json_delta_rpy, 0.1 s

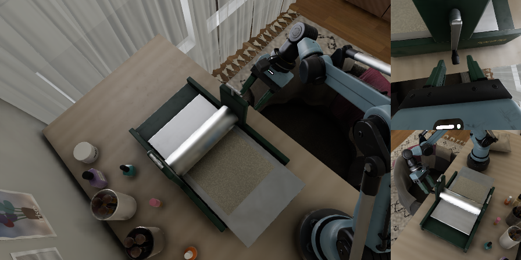R 382 179 86, -34 53 -78, 70 70 17, 51. Camera 35 244 732, 36 14 -92, 2 -99 -14

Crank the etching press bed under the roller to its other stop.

{"arm": {"position": {"x": -3.8, "y": 4.4, "z": -6.1}}}
